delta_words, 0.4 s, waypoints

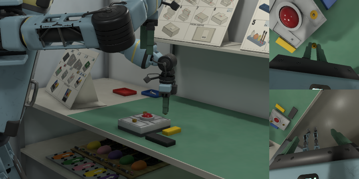R 41 190 1355, 0 100 0, 14 0 -99, 110. L 144 518 1792, 0 100 1, 23 -1 97, 18. Base. Camera 1362, 0 23 97, 100 -2 0

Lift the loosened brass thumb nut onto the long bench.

R right 0 tipaway 0 L right 1 down 43 away 1 tipaway 0 close 6 B500500500
